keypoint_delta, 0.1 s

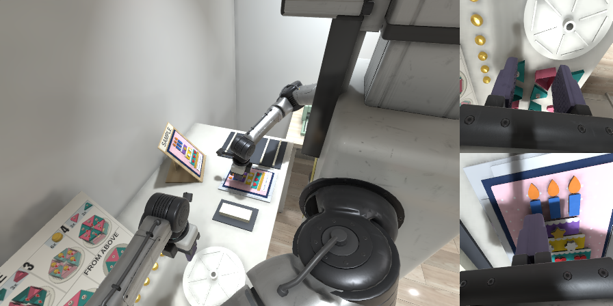R 10 727 656, -11 99 4, 34 0 94, 0. L -147 579 270, 0 100 0, 94 0 -34, 44. Base. Camera 763, -2 67 74, 100 4 0

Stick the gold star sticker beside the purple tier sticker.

R536500484 L500500500 B500500500
